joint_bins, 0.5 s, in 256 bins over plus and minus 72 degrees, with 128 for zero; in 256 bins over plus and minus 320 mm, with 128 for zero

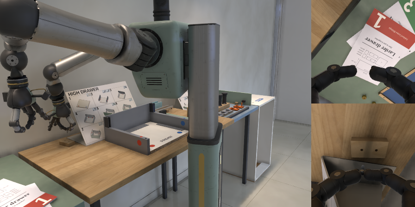R joints 92 -3 -118 59 -77 12 160, 593 -50 82, -2 -19 -98, 99 -13 0, 3, tips 0 -12 129, 23 97 134, 0 9 130, -23 101 130. L joints 130 66 -126 122 -82 13 67, 432 360 239, 1 -1 -100, -27 96 -1, 16, tips 0 18 129, 23 -103 129, 0 -16 130, -23 -103 129. Torso joints 754. Base. Camera -246 1009 521, 31 -92 -24, -95 -31 -4

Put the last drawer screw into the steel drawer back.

158 138 124 163 131 142 127 0 128 128 128 128 128 128 128 128 128 128 128 128 128 128 128 128 128 128 128 34 128 128 128 128 128 128 128 128 128 128 128 128 127 128 128 128
